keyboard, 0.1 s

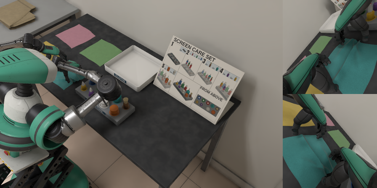R -391 1087 1096, 3 100 2, 32 -3 95, 68, tips 15 6 125, 21 90 126, 4 88 125, -12 87 122, -28 89 109. L -498 1087 1199, 2 100 1, -92 2 -38, 71, tips 15 -3 124, 21 -89 125, 4 -90 125, -12 -90 122, -28 -93 108. Base. Camera 1124, 1 75 66, 100 -1 0

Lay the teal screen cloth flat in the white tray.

R> d1 f1 s1 x7 thumb 0 2 0 L> f1 x8 index 0 3 0 middle 0 2 0 ring 0 1 0 little 0 2 0
